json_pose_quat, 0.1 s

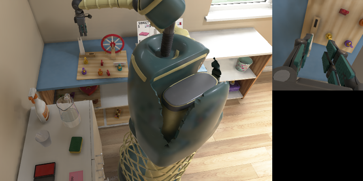R 956 38 271, -1 -1 -100, -89 46 1, 34. Base. Camera -452 505 1230, 53 -38 -76, -56 -83 3
{"arm": {"position": [0.956, 0.038, 0.271], "rotation": [0.007, 0.521, -0.854, 0.000], "gripper": 0.034}, "base": [0.000, 0.000, 0.000]}

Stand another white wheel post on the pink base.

{"arm": {"position": [0.983, 0.062, 0.262], "rotation": [0.000, 0.518, -0.856, 0.001]}}
